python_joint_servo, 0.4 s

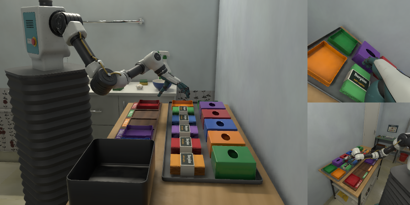R joints -3 43 109 11 -82 61, 415 -483 96, 0 0 -100, 66 -76 0, 96, tips 14 -28 114, 21 122 114, 4 123 115, -13 123 111, -28 116 93. Torso joints 399. Base. Camera -700 -1447 486, 68 68 -28, 70 -71 -1
arm.servo_j([-0.045, 0.745, 1.901, 0.194, -1.439, 1.065])
arm.gripper.move(0.096)
arm.move_thumb(0.014, -0.028, 0.114)
arm.move_index(0.021, 0.122, 0.114)
arm.move_middle(0.004, 0.123, 0.115)
arm.move_ring(-0.013, 0.123, 0.111)
arm.move_little(-0.028, 0.116, 0.093)
torso.move(0.399)
base.move(0.000, 0.000, 0.000)

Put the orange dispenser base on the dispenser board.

arm.servo_j([-0.049, 0.749, 1.903, 0.197, -1.437, 1.070])
arm.move_thumb(0.015, -0.028, 0.113)
arm.move_ring(-0.012, 0.123, 0.111)
arm.move_little(-0.029, 0.118, 0.091)
base.move(0.073, 0.024, 0.002)
